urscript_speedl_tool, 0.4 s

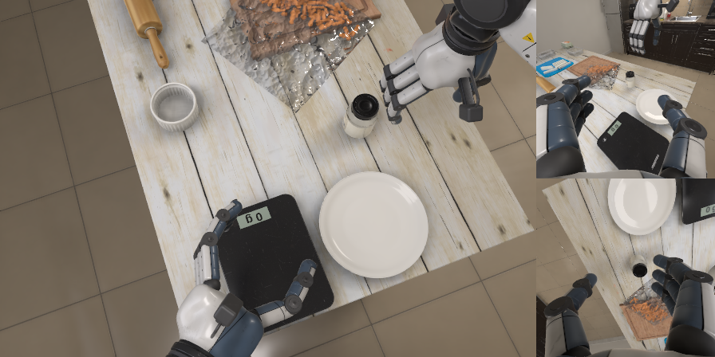R 226 586 319, 0 100 -1, -99 0 -14, 82, tips 0 -52 145, 23 47 147, 0 47 147, -23 47 147. L -6 549 97, 46 30 83, 83 18 -53, 97, tips 0 58 146, 23 -57 147, 0 -57 147, -23 -57 147. Camera 830, -1 95 32, 100 1 0

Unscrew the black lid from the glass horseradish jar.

speedl(in_tool([-0.149, 0.079, 0.153, -0.01, -0.01, 0.49]), a=5) # right
rq_move(120) # right
set_thumb([0.000, 0.028, -0.002]) # right
set_index([0.000, -0.018, 0.000]) # right
set_middle([0.000, -0.018, 0.000]) # right
set_ring([0.000, -0.018, 0.000]) # right
speedl(in_tool([-0.109, 0.039, 0.208, 0.27, -0.14, -0.28]), a=5) # left
rq_move(53) # left
set_thumb([0.000, 0.035, -0.006]) # left
set_index([0.000, -0.020, -0.003]) # left
set_middle([0.000, -0.020, -0.003]) # left
set_ring([0.000, -0.020, -0.003]) # left
